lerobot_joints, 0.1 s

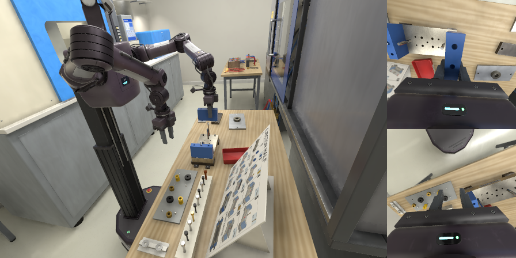R joints 115 38 -128 130 -61 1 17, 348 -149 181, 0 0 -100, 34 94 0, 40. L joints 100 21 -111 85 -73 11 150, 525 93 190, 0 0 -100, 6 100 0, 28. Torso joints 859. Base. Camera 644 -829 624, -21 85 -49, 98 18 -10
{"right_j1.pos": 115.1, "right_j2.pos": 37.6, "right_j3.pos": -127.6, "right_j4.pos": 130.2, "right_j5.pos": -61.2, "right_j6.pos": 1.4, "right_j7.pos": 16.6, "right_grip.pos": 36, "left_j1.pos": 100.2, "left_j2.pos": 21.2, "left_j3.pos": -111.5, "left_j4.pos": 85.0, "left_j5.pos": -73.0, "left_j6.pos": 10.7, "left_j7.pos": 150.5, "left_grip.pos": 25, "t1.pos": 858.5, "forward.pos": 0.0, "left.pos": 0.0, "turn_left.pos": 0.0}

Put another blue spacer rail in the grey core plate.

{"right_j1.pos": 115.1, "right_j2.pos": 37.7, "right_j3.pos": -127.6, "right_j4.pos": 130.2, "right_j5.pos": -61.2, "right_j6.pos": 1.3, "right_j7.pos": 16.6, "right_grip.pos": 36, "left_j1.pos": 99.7, "left_j2.pos": 20.9, "left_j3.pos": -111.5, "left_j4.pos": 84.7, "left_j5.pos": -72.8, "left_j6.pos": 10.5, "left_j7.pos": 150.5, "left_grip.pos": 0, "t1.pos": 858.6, "forward.pos": 0.0, "left.pos": 0.0, "turn_left.pos": 0.0}
